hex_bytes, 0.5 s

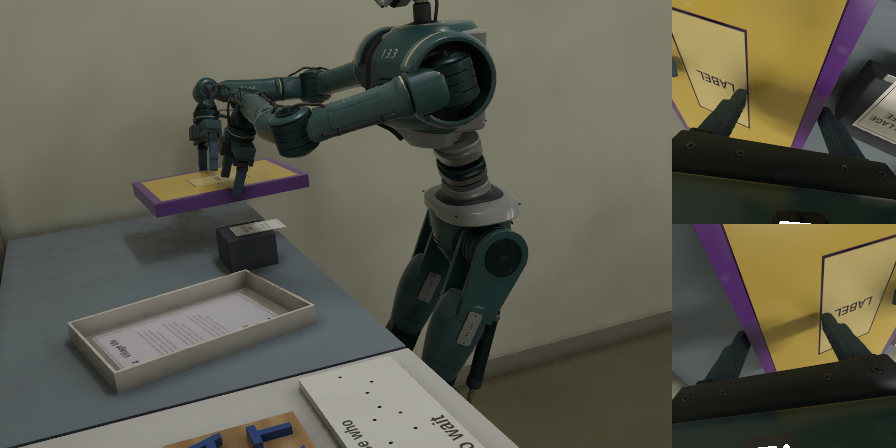R -372 412 1965, -3 92 -38, 46 -32 -83, 87. L -289 411 1786, -33 92 21, 35 33 -88, 87. Base. Camera 1385, -3 29 96, 100 9 0

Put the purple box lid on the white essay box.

80080080080080080039A8038087FF80080080039E81985D812
